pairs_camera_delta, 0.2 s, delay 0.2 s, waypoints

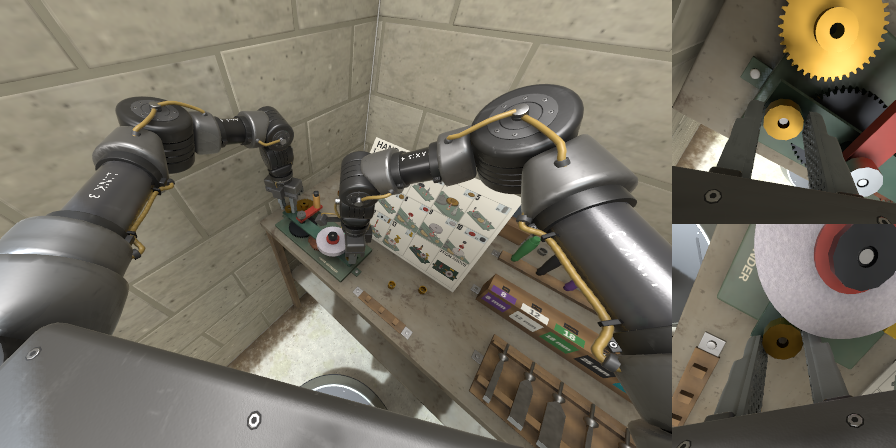R 46 89 649, 0 66 76, -2 -76 66, 28. L -163 -58 775, 0 65 76, 93 28 -24, 31. Base. Camera 620, 0 -65 -76

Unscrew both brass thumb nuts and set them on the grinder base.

R: position x=-1 y=+2 z=-2 rotation rx=+0.0 ry=+27.1 rz=+31.5 grip=+5 | L: position x=+0 y=+1 z=+0 rotation rx=+0.0 ry=+27.5 rz=+32.0 grip=+1 | base forward=+0 left=+0 turn_left=+0.1
